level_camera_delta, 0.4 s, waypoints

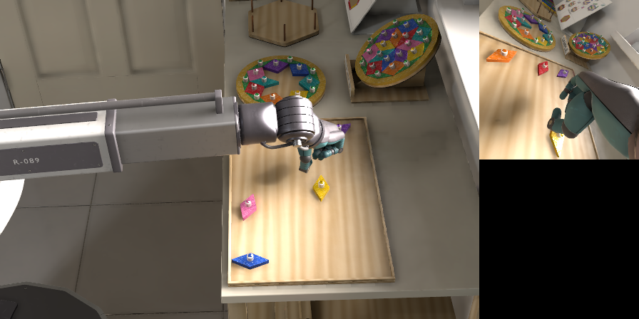R 101 1116 1180, 0 100 0, 51 -1 86, 7, tips 18 29 104, 18 66 105, 6 36 86, -9 31 78, -18 32 70. Camera 1154, -3 68 73, 100 4 0

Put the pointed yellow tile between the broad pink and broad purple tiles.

R514510451499507500499t500500500i500500500m500500500r500500499l500500500
